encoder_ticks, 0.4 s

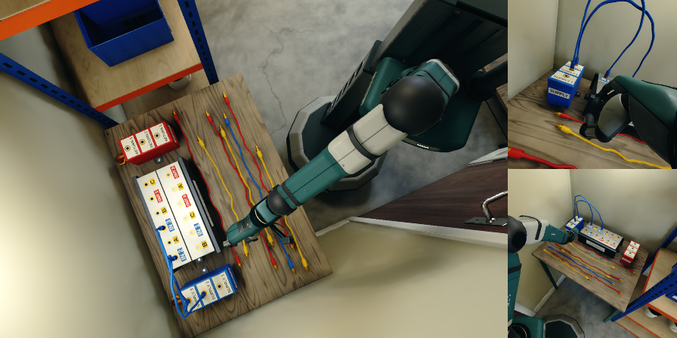R joints 27 36 107 -12 31, 641 -266 113, 38 15 -91, 62 -78 13, 11, tips 17 28 106, 17 66 108, 6 43 74. Torso joints 657. Base. Camera 522 -269 1032, -11 -6 -99, -42 91 -1
2358,2460,3261,1910,2396,11,17,28,106,17,66,108,6,43,74,657,0,0,2048

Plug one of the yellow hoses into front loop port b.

2340,2538,3200,1950,2297,12,17,28,107,17,66,108,6,43,74,657,0,0,2048
